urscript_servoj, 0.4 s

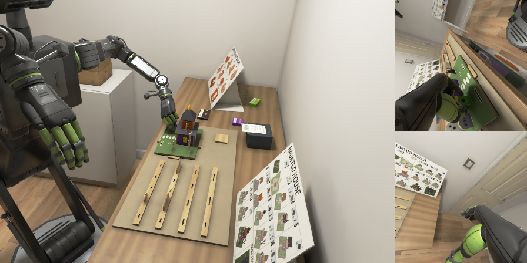R joints 102 46 -66 95 -107 97 -136, 534 -227 428, 0 0 -100, 100 0 0, 96, tips 15 -12 123, 21 106 124, 4 106 125, -13 107 122, -28 104 102. L joints 105 122 -132 105 126 -38 -122, 268 506 50, 47 22 -86, -43 90 -1, 12, tips 15 -28 124, 15 -65 125, 7 -44 68, -10 -41 61, -21 -40 56. Torso joints 454. Base. Camera 1039 -524 806, -45 73 -52, 83 56 7
servoj([1.7732, 0.7947, -1.1449, 1.6517, -1.8680, 1.6901, -2.3686]) # right
rq_move(0) # right
set_thumb([0.015, -0.012, 0.123]) # right
set_index([0.021, 0.106, 0.124]) # right
set_middle([0.004, 0.106, 0.125]) # right
set_ring([-0.013, 0.107, 0.122]) # right
set_little([-0.028, 0.104, 0.102]) # right
servoj([1.8255, 2.1356, -2.3052, 1.8282, 2.1991, -0.6554, -2.1230]) # left
rq_move(223) # left
set_thumb([0.015, -0.028, 0.124]) # left
set_index([0.015, -0.065, 0.125]) # left
set_middle([0.007, -0.044, 0.068]) # left
set_ring([-0.010, -0.041, 0.061]) # left
set_little([-0.021, -0.040, 0.056]) # left
set_torso([0.454])
set_base([0.000, 0.000, 0.0000])

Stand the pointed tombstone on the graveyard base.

rq_move(220) # left
set_thumb([0.015, -0.025, 0.124]) # left
set_index([0.015, -0.068, 0.125]) # left
set_middle([0.006, -0.044, 0.068]) # left
set_ring([-0.011, -0.041, 0.061]) # left
set_base([0.000, 0.000, -0.0004])
